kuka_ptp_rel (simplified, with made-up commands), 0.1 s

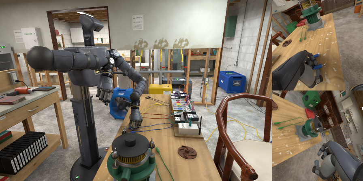R joints 106 54 -108 135 69 -114 111, 396 -291 252, -22 -26 -94, 75 -66 0, 7, tips 18 31 107, 18 64 108, 7 43 74, -10 40 66, -21 39 60. L joints 43 23 -81 100 35 -48 42, 411 -78 -5, -19 -20 -96, -74 67 1, 5, tips 18 -32 106, 18 -61 108, 6 -43 74, -10 -40 66, -22 -39 60. Torso joints 738. Base. Camera 873 -814 532, -47 83 -30, 88 48 -3

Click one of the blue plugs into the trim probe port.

L: GRIP(2.0)
L: SET_index({index_x 0.5, index_y 1.6, index_z 0.0})
